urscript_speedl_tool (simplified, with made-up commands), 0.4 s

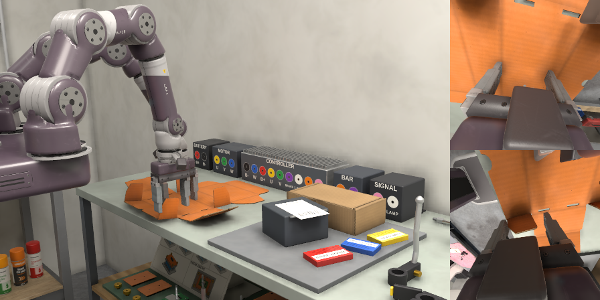R -160 419 1300, -1 100 0, 80 1 60, 75. L -153 450 1442, 0 100 0, -80 0 -60, 92. Base. Camera 464, -1 21 98, 100 3 0

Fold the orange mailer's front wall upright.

right: speedl(in_tool([0.000, 0.027, -0.027, 0.00, 0.00, 0.00]), a=5)
right: rq_move(55)
left: speedl(in_tool([0.000, 0.000, 0.000, 0.00, 0.00, 0.00]), a=5)
left: rq_move(3)
set_base([0.000, 0.000, 0.000])
